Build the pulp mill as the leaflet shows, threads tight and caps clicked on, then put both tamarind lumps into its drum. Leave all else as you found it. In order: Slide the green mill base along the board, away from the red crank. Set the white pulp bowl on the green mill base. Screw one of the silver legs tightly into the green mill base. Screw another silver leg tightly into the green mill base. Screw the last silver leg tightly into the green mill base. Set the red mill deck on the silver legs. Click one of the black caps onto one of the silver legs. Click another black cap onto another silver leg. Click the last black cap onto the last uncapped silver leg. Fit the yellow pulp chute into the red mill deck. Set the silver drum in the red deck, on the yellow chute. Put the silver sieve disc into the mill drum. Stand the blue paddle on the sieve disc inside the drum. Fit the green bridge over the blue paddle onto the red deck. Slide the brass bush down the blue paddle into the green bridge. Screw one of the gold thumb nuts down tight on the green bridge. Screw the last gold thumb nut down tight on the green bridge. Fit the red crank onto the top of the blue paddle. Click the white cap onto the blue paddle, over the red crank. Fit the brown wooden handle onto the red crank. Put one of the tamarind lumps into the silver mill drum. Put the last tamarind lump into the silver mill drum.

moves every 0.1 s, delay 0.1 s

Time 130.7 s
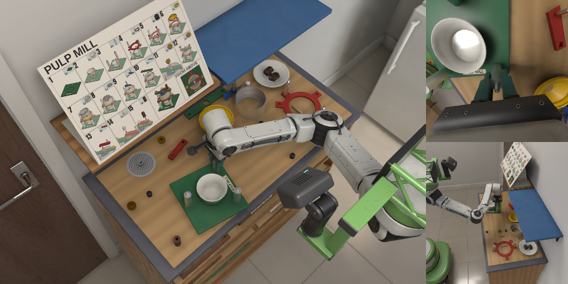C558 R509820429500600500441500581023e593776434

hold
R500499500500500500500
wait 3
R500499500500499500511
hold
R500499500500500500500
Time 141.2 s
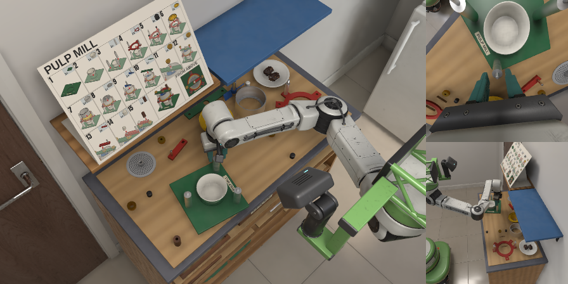C558 R508810429500600500403500475036e593763438

R505490504500501500500e505485504
R509490508500502500500e510478506
R517488515500504500500e518480507
R525486522500504500500e526487507
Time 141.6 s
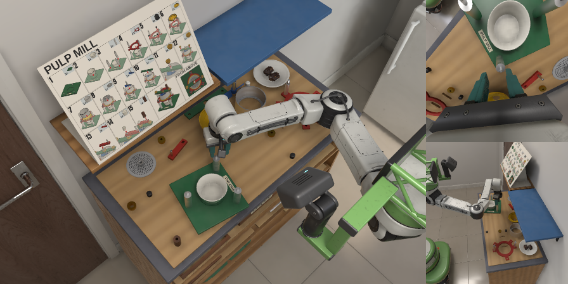C558 R511805431500600501403500478039e596757439

R533485530500504500500
R539485537500504500500
R544488541499504500500
R546492542499504500500e542495502
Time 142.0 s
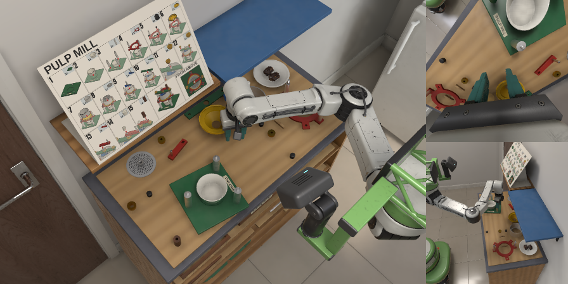C558 R526799444500600500401500484039e609753442

R546497542500504499500e540495500
R546501542501503499500e538498498
R546506541500503500500e537504496
R547509541500504500500e534505495
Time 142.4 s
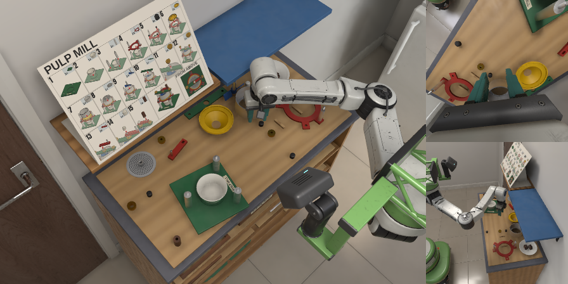C558 R545798462500600500401500489039e626752442

R548512540500505500500e531507494
R547515537500505500500e529508493
R548519535500505500500e527511492
R548522533501506499500e526511491
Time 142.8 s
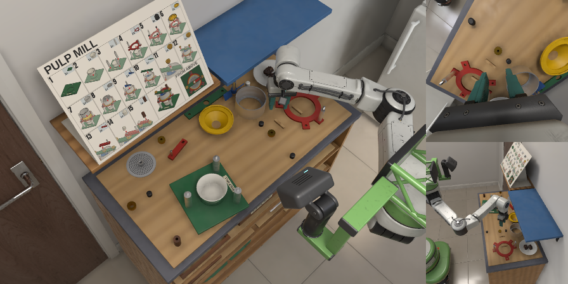C558 R566804478500600499400500496039e640755439

R549525530501508500500e526511490
R549526528500509500500
R550529524500510500500
R548532520500512500500
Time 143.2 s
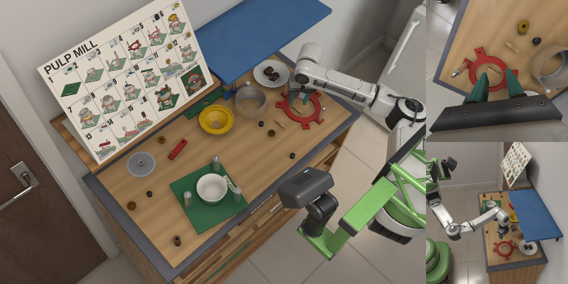C558 R586815490500600499400500507039e650760435

R546531515501513500500e520515488
R541529510501513499500e518512488
R531523505500511499500
R520517502500508500500
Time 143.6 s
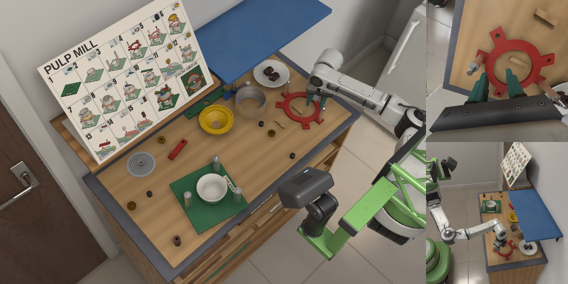C558 R605828495500600500403500525039e659767430

R510508500500505500500
hold
hold
hold
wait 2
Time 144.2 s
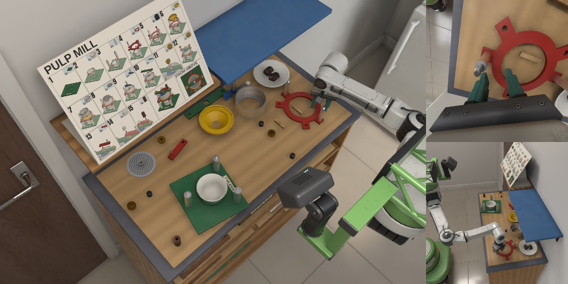C558 R609831496500600499405500531039e661769428

hold
R499500499
hold
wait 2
R500508500501499500500
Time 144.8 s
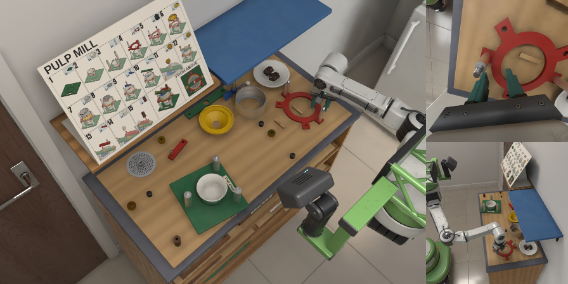C558 R608831495500600500405500531039e661770428

R499515500501498500500
R499516500
R500512500
R501506500
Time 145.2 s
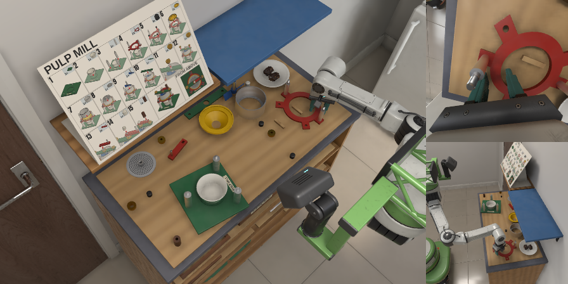C558 R608836495500600500404500529039e660772427

R500502500
hold
R500500499500500500461
hold
hold
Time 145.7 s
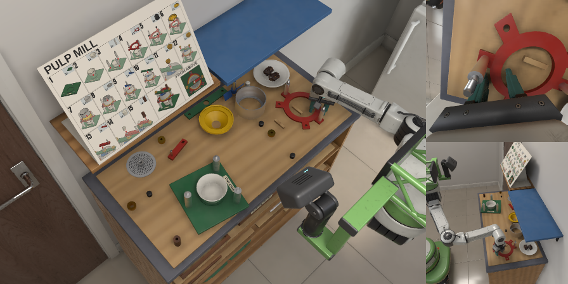C558 R608837495500600500404500529039e660773427

hold
hold
hold
hold
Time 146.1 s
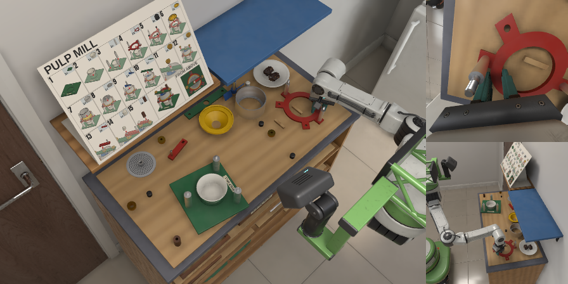C558 R608837495500600500404500529024e660773427

hold
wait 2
R499496499500498501500
R497492497500497501500
R494487494500493500500
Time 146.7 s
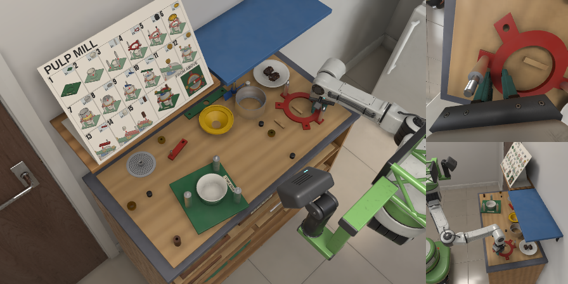C558 R608837495500600500404500528024e660773427

R489485489500488500500e505491500
R484481482500481501500e506488501
R480477477500476501500e506487501
R477475475500473501500e504486502
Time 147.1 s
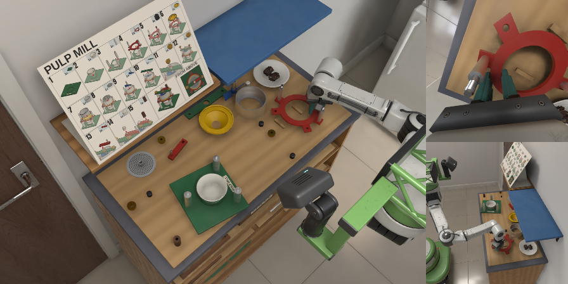C558 R603830489500600500400500507024e661770427

R475475474500472501500
R474474474500471501500
R474473474499471501500
R473473474499471501500
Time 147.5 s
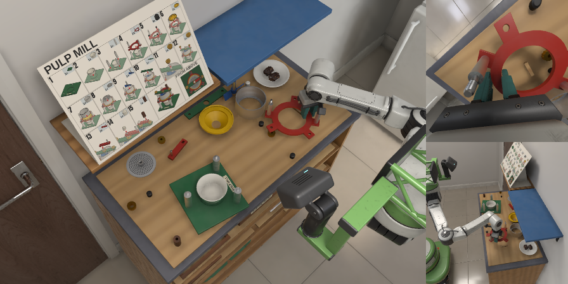C558 R592820479500600501406500466024e662764428

R471474474500471500500e491483508
R469475475500471500500e486483510
R468475476499472501500e484486510
R465477476499472501500e480487511
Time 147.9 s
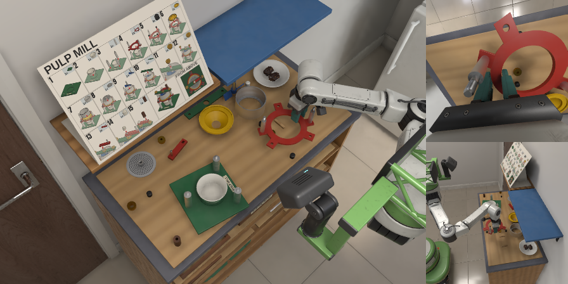C558 R580810468501600501429501430024e658758432

R462479476500471501500e475487512
R459483475500471500500e469488513
R456485474499471500500e464490513
R452489473499472501500e459494512
